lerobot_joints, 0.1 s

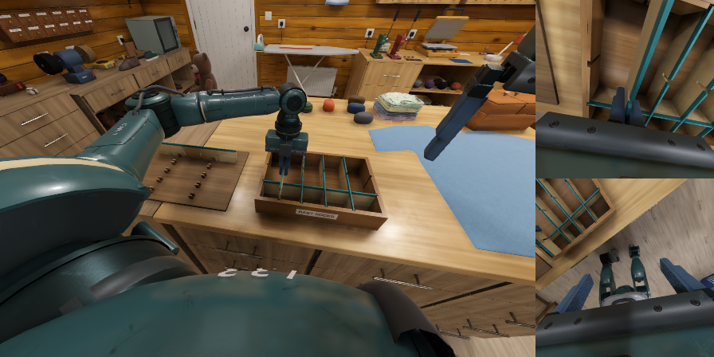R joints 128 32 -90 105 -53 101 -104, 350 -97 330, 0 0 -100, 0 -100 0, 110. L joints 83 45 -83 96 92 -94 72, 465 210 80, -11 -4 -99, 37 -93 0, 3. Torso joints 408. Base. Head 32 46. Camera 98 42 457, 59 36 -72, 52 -85 0
{"right_j1.pos": 127.9, "right_j2.pos": 32.3, "right_j3.pos": -89.9, "right_j4.pos": 105.0, "right_j5.pos": -53.3, "right_j6.pos": 100.5, "right_j7.pos": -103.6, "right_grip.pos": 100, "left_j1.pos": 82.9, "left_j2.pos": 45.3, "left_j3.pos": -83.3, "left_j4.pos": 95.8, "left_j5.pos": 91.8, "left_j6.pos": -94.4, "left_j7.pos": 72.0, "left_grip.pos": 3, "t1.pos": 407.9, "forward.pos": 0.0, "left.pos": 0.0, "turn_left.pos": 0.0, "pan.pos": 31.6, "tilt.pos": 45.9}

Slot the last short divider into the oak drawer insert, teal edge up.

{"right_j1.pos": 128.0, "right_j2.pos": 32.3, "right_j3.pos": -89.9, "right_j4.pos": 105.0, "right_j5.pos": -53.3, "right_j6.pos": 100.5, "right_j7.pos": -103.6, "right_grip.pos": 100, "left_j1.pos": 82.2, "left_j2.pos": 45.2, "left_j3.pos": -83.4, "left_j4.pos": 95.3, "left_j5.pos": 91.9, "left_j6.pos": -93.9, "left_j7.pos": 71.6, "left_grip.pos": 0, "t1.pos": 407.9, "forward.pos": -0.1, "left.pos": -0.1, "turn_left.pos": 0.0, "pan.pos": 31.6, "tilt.pos": 45.9}
